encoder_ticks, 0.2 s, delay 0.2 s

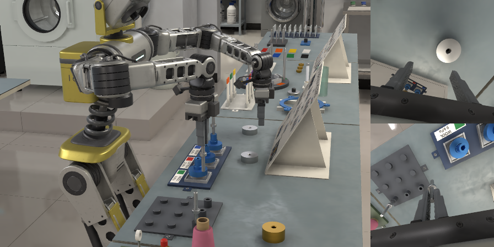R joints 110 57 -106 122 -81 85 -106, 370 -216 993, 0 -1 -100, 20 98 0, 9. L joints 82 63 -93 99 -95 81 -131, 441 323 887, 0 0 -100, -21 98 0, 76. Torso joints 413. Base. Camera 768 -1701 1567, -27 91 -32, 96 28 -2
3300,2696,841,3432,1130,3019,846,9,2981,2759,989,3174,964,2969,559,76,413,0,0,2048

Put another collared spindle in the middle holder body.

3305,2498,877,3439,1177,2982,1043,6,2982,2760,990,3174,965,2970,559,76,413,0,0,2048
